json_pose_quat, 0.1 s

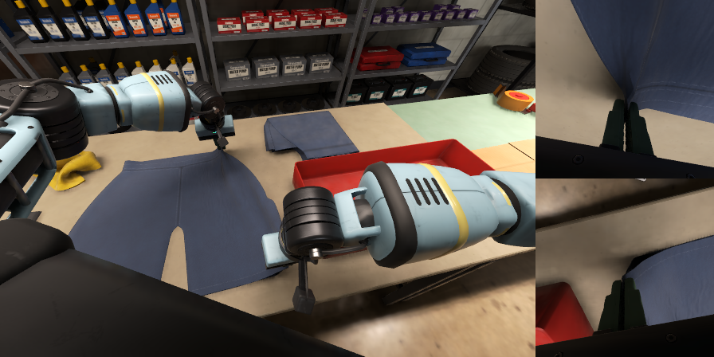R 342 31 892, 9 10 -99, -50 87 4, 3. L 667 345 869, 27 11 -96, -48 88 -3, 5. Base. Head 17 49. Camera 176 23 1337, 63 20 -75, 30 -96 0
{"right": {"position": [0.342, 0.031, 0.892], "rotation": [0.059, -0.255, 0.965, 0.038], "gripper": 0.003}, "left": {"position": [0.667, 0.345, 0.869], "rotation": [0.144, -0.248, 0.958, 0.020], "gripper": 0.005}, "base": [0.000, 0.000, 0.000], "head": [0.301, 0.850]}

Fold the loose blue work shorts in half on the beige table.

{"right": {"position": [0.341, 0.035, 0.915], "rotation": [0.043, -0.255, 0.966, 0.031], "gripper": 0.000}, "left": {"position": [0.663, 0.351, 0.882], "rotation": [0.180, -0.239, 0.954, 0.001], "gripper": 0.002}, "head": [0.300, 0.849]}
